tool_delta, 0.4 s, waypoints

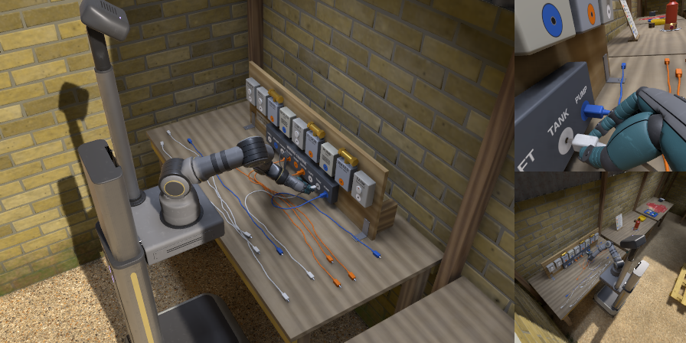R 196 1257 1441, 71 60 37, 46 0 -89, 3, tips 13 27 105, 14 48 106, 5 37 53. Base. Camera 1318, -1 63 78, 100 1 0

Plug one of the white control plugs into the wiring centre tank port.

R505500506500501500497t501513496i502489496m500500500 B500500500
